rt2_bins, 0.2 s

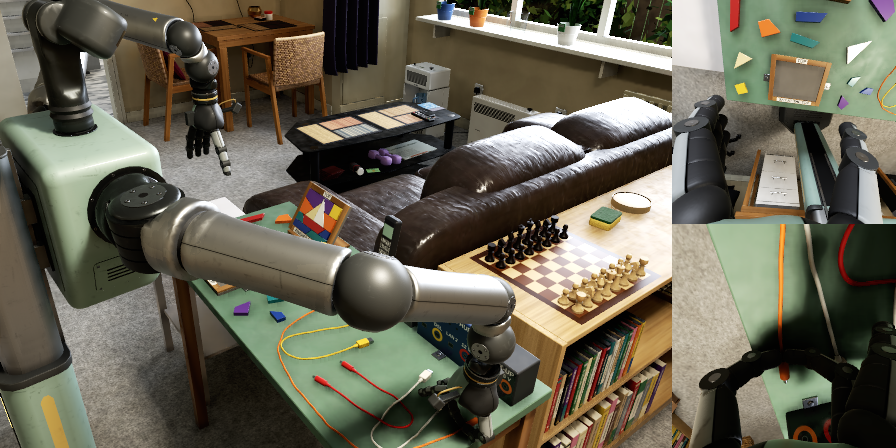R 481 -540 5, 1 12 -99, 15 98 12, 0, tips 0 -11 129, 23 97 134, 0 7 131, -23 97 134. L 414 253 300, 0 0 -100, 0 -100 0, 126, tips 0 76 145, 23 -74 147, 0 -74 147, -23 -74 147. Base. Camera -177 -974 857, 55 68 -49, 78 -63 0

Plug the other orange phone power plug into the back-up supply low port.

0 128 128 128 128 128 128 255 128 129 127 128 125 130 128 126 126 128 125 130 128 128 128 128 128 128 0 128 128 128 128 128 128 128 128 128 128 128 128 128 128 128
